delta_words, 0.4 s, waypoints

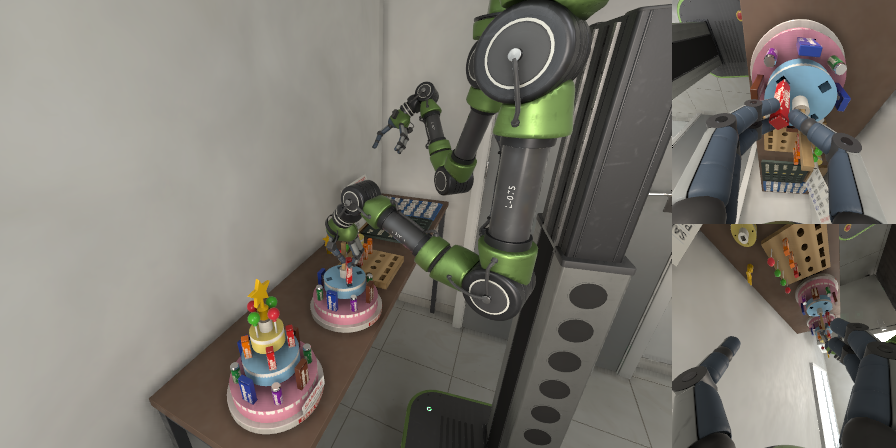R 184 251 1221, -47 79 -40, 65 0 -76, 100, tips 0 -59 146, 12 58 147, -12 58 147. L 10 483 782, 11 98 18, -88 1 47, 9, tips 0 13 145, 12 -13 146, -12 -13 147. Base. Camera 1514, -2 42 91, 100 5 0

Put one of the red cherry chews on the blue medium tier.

R right 0 open 1t500499500i500500500m500500500 L left 1 down 17 near 1 tipright 1 close 9t500491496i500506498m500508497 B500500500
